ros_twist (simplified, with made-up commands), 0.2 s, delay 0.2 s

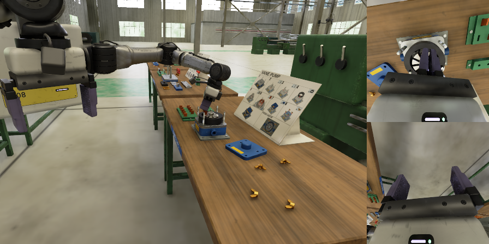R 519 -77 1131, 0 0 -100, 0 -100 0, 94. L 262 603 947, -26 -23 -94, -63 77 -1, 4. Camera 911 -175 1256, -66 66 -36, 70 72 2

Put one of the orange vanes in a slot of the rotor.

right_twist: {linear: {x: 0.000, y: 0.000, z: 0.000}, angular: {x: 0.00, y: 0.00, z: 0.00}}
right_gripper: {position: 0.094}
left_twist: {linear: {x: 0.006, y: 0.004, z: -0.022}, angular: {x: 0.00, y: 0.00, z: 0.00}}
left_gripper: {position: 0.000}
